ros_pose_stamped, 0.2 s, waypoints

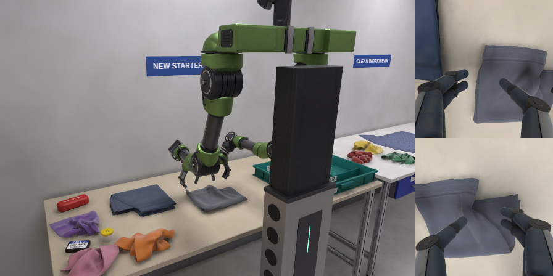R 560 -94 100, 6 6 -100, 1 -100 -6, 58, tips 0 -38 145, 12 37 147, -12 37 147. L 572 92 100, 7 -4 -100, 0 -100 4, 54, tips 0 36 146, 12 -35 147, -12 -35 147. Base. Camera -805 817 815, 82 -50 -28, -52 -86 0
right_pose: {position: {x: 0.5597, y: -0.0942, z: 0.0999}, orientation: {x: -0.999, y: -0.002, z: -0.032, w: 0.029}}
right_gripper: {position: 0.0581}
right_thumb: {thumb_x: 0.0000, thumb_y: -0.0382, thumb_z: 0.1454}
right_index: {index_x: 0.0115, index_y: 0.0369, index_z: 0.1470}
right_middle: {middle_x: -0.0115, middle_y: 0.0372, middle_z: 0.1469}
left_pose: {position: {x: 0.5720, y: 0.0921, z: 0.1005}, orientation: {x: 0.999, y: 0.000, z: 0.034, w: 0.022}}
left_gripper: {position: 0.0541}
left_thumb: {thumb_x: 0.0000, thumb_y: 0.0362, thumb_z: 0.1457}
left_index: {index_x: 0.0115, index_y: -0.0349, index_z: 0.1467}
left_middle: {middle_x: -0.0115, middle_y: -0.0350, middle_z: 0.1467}
base: {forward: 0.0000, left: 0.0000, turn_left: 0.000}

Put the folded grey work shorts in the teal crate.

right_pose: {position: {x: 0.5357, y: -0.1172, z: 0.1285}, orientation: {x: -0.998, y: -0.004, z: -0.066, w: 0.010}}
right_gripper: {position: 0.0548}
right_thumb: {thumb_x: 0.0000, thumb_y: -0.0372, thumb_z: 0.1454}
right_index: {index_x: 0.0115, index_y: 0.0359, index_z: 0.1470}
right_middle: {middle_x: -0.0115, middle_y: 0.0362, middle_z: 0.1469}
left_pose: {position: {x: 0.5408, y: 0.0876, z: 0.1291}, orientation: {x: 0.998, y: 0.003, z: 0.068, w: 0.006}}
left_gripper: {position: 0.0546}
left_thumb: {thumb_x: 0.0000, thumb_y: 0.0365, thumb_z: 0.1458}
left_index: {index_x: 0.0115, index_y: -0.0353, index_z: 0.1467}
left_middle: {middle_x: -0.0115, middle_y: -0.0354, middle_z: 0.1467}
base: {forward: 0.0000, left: 0.0001, turn_left: 0.000}
